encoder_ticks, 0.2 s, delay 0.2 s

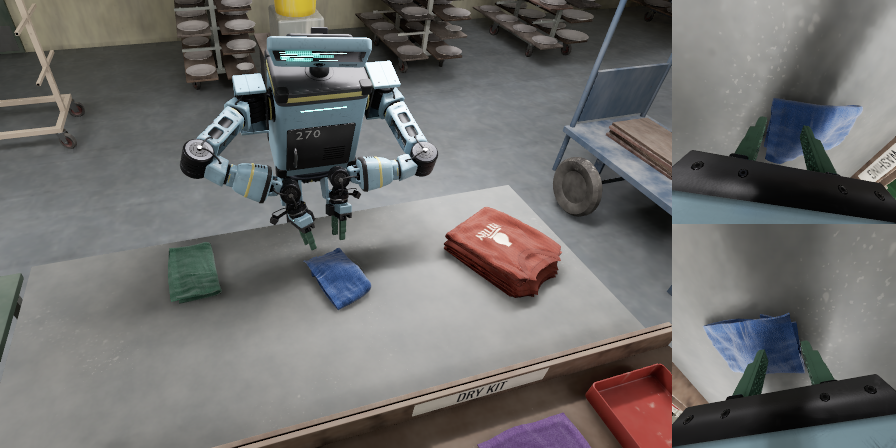R joints 104 42 -112 117 58 -54 -17, 452 -128 889, 31 24 -92, -91 -20 -36, 47. L joints 88 15 -95 109 47 -84 17, 426 -16 886, 37 -8 -92, 91 20 35, 48. Torso joints 476. Base. Camera 1590 -373 2004, -72 21 -66, 26 96 3
3233,2524,775,3385,2712,1438,1854,47,3050,2216,968,3283,2584,1087,2247,48,476,0,0,2048

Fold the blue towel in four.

3193,2472,769,3270,2820,1475,1760,47,3014,2226,967,3200,2629,1187,2176,48,476,0,0,2048
